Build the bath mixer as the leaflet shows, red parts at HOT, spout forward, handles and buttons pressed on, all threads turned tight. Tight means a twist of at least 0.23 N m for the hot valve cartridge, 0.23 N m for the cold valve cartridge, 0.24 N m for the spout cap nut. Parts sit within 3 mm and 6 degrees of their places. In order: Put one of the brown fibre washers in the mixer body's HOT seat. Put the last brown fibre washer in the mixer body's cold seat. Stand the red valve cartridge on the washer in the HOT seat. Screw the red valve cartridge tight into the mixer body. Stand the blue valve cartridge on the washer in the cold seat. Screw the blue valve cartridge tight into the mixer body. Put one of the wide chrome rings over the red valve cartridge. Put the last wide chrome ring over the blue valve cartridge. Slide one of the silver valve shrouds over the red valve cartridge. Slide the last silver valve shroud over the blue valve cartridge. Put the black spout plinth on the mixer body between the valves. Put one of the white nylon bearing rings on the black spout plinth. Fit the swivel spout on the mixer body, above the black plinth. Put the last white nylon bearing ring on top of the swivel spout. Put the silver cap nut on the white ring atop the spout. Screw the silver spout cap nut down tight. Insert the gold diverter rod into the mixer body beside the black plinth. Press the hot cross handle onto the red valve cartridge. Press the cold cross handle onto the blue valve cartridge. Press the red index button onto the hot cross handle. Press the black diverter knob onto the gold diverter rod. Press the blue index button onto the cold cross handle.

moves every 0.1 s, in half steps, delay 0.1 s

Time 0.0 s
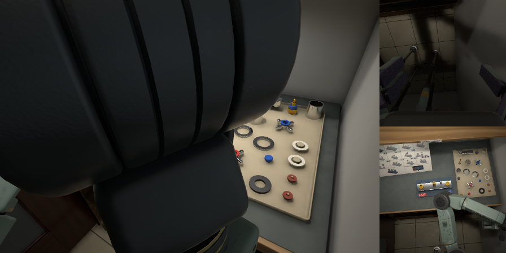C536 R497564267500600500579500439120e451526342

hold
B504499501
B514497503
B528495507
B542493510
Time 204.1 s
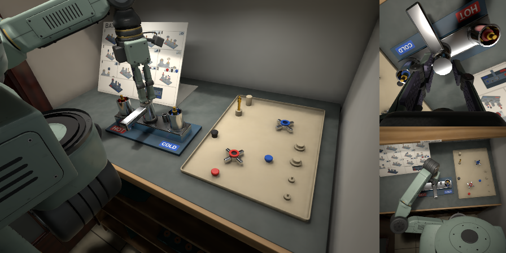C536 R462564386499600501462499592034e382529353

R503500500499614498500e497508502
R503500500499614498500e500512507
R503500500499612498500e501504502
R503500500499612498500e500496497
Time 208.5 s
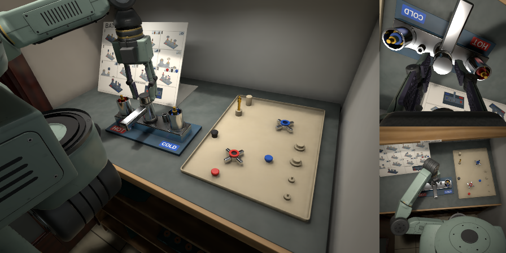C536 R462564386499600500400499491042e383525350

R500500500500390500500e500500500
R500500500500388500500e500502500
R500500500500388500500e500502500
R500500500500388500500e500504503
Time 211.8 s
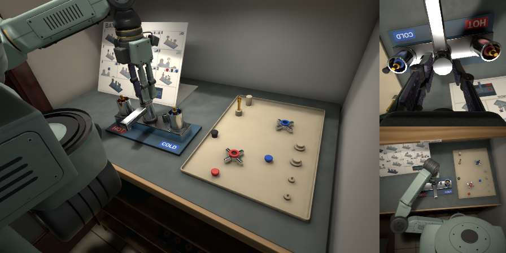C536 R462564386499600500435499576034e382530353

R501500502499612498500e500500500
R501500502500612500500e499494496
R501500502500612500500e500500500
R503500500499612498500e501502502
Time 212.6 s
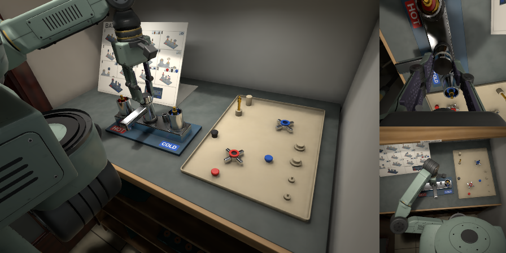C536 R462564386500600501581499559034e382530353

R500500500498614501500e502496499
R500500500498612501500e502504506
R500500500498612501500e503506508
R500500500498612501500e502498503
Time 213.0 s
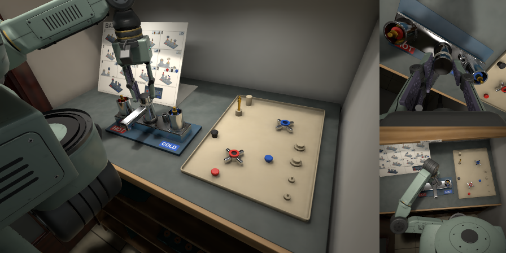C536 R462564386501600500598499481034e382531353

R500500500500614500500e503514510
R500500500500606500500
R500500500500568500500e506530523
R500500500500526500500
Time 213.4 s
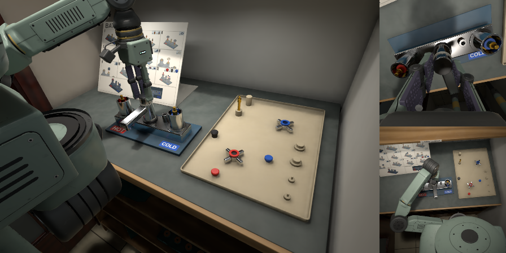C536 R462564386500600500557499418034e383536357

hold
hold
R500500500500500500510
R500500500500500500508
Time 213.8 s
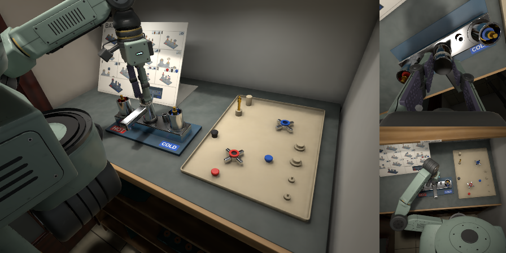C536 R462564386500600500553499415034e383536357

hold
hold
R500500500500492500500
R500500500500454500500
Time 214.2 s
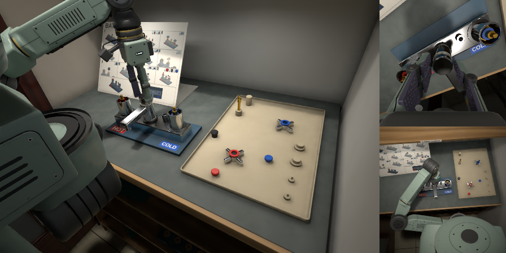C536 R462564386500600500554499416042e383536357

R500500500500412500500e495450466
R500500500500392500500
R500500500500388500500e499456468
R500500500500390500500e501478484
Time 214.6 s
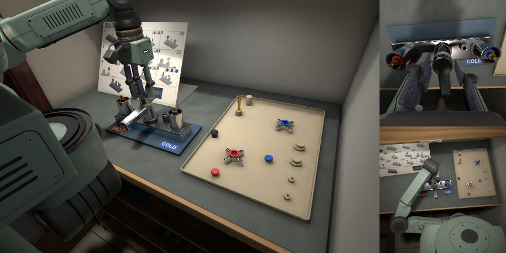C536 R462564386500600500593500464042e382525350

R500500500500390500500e501492494
R500500500500386500500e498504501
R500500500500388500500e498508504
R500500500500390500500e500500500
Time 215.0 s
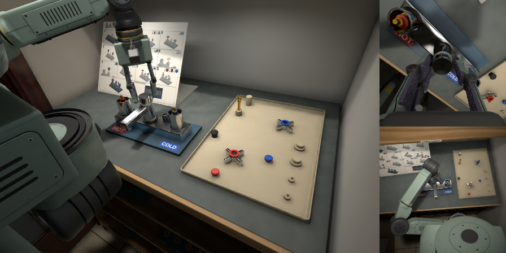C536 R462564386500600500590500544042e382525350

R500500500500388500500e500496497
R500500500500388500500e498502501
R500500500500388500500e500504503
R500500500500388500500e500500500
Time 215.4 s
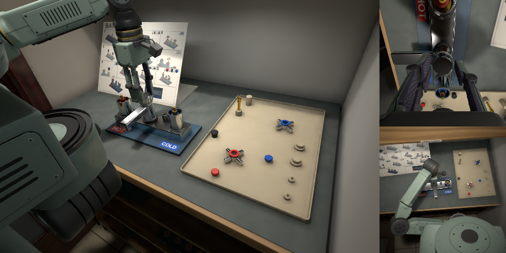C536 R462564386500600500529500596042e382525350

R500500500500390500500e502498499
R500500500500388500500e500504503
R500500500500388500500e501506504
R500500500500386500500e501500502
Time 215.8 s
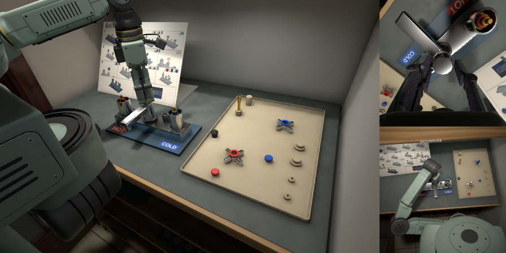C536 R462564386500600500450500587042e382525350

R500500500500388500500e502496499
R500500500500386500500e501502502
R500500500500388500500e499500498
R500500500500386500500e502498499
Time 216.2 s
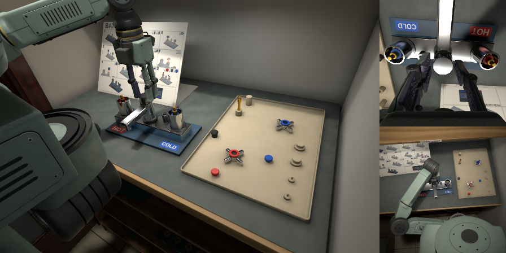C536 R462564386500600500402500522042e382525350

R500500500501390502500e500496500
R500500500500390500500e501500502
R500500500500390500500e501500502
R500500500500386500500e498504501
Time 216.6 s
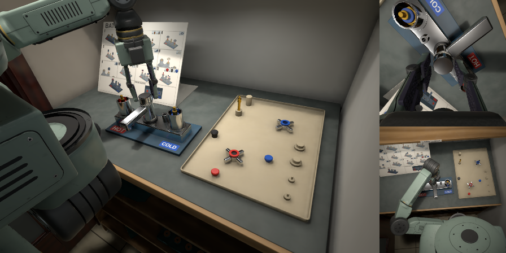C536 R462564386500600500417500444042e382525350

R500500500500388500500e501502502
R500500500500388500500e500496497
R500500500500396500500e500490493
R500500500500434500500
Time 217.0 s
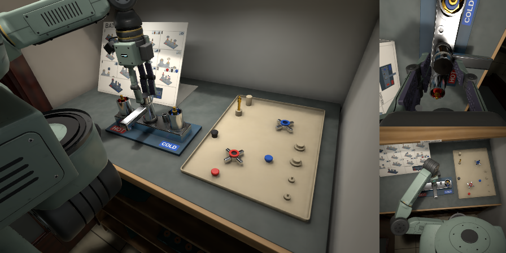C536 R462564386500600500484500401042e383524349

R500500500500474500500
hold
hold
R500500500500502500484
